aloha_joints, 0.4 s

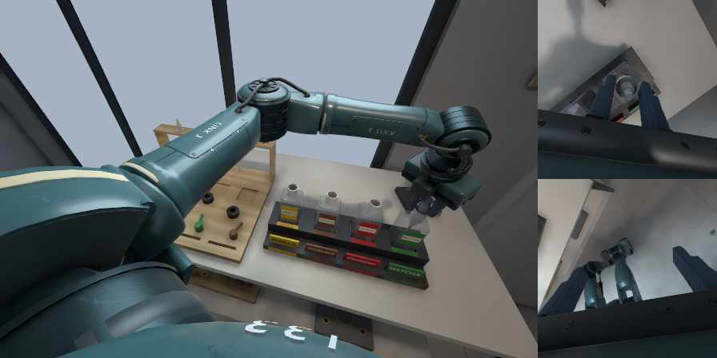R joints 141 74 -111 114 -66 110 -118, 339 -351 1151, 0 0 -100, -34 -94 0, 110. L joints 94 13 -94 79 -99 73 42, 562 -16 987, 31 -15 -94, -43 -90 0, 30. Torso joints 397. Base. Head 39 40. Camera 95 54 1334, 59 48 -65, 64 -77 0
[1.638, 0.228, -1.634, 1.377, -1.731, 1.272, 0.737, 0.28, 2.466, 1.299, -1.939, 1.993, -1.146, 1.928, -2.068, 1.00, 0.397, 0.000, 0.000, 0.000, 0.688, 0.706]

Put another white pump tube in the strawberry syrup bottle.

[1.678, 0.231, -1.606, 1.374, -1.695, 1.315, 0.721, 0.28, 2.467, 1.299, -1.939, 1.993, -1.146, 1.928, -2.068, 1.00, 0.397, 0.000, 0.000, 0.000, 0.687, 0.706]
